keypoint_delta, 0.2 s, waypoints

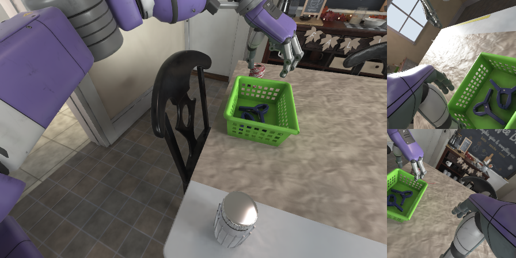R 277 99 146, 0 100 0, 52 0 85, 96, tips 15 -12 123, 21 106 124, 4 106 125, -13 107 122. L 186 174 403, 21 96 19, -81 6 59, 67, tips 15 -6 125, 23 -88 126, 7 -89 125, -10 -40 65. Camera 311, 0 70 72, 100 0 0

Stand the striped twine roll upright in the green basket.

R500500500 L508491516481501499508498519t500504499i500497500m500498500r500500502
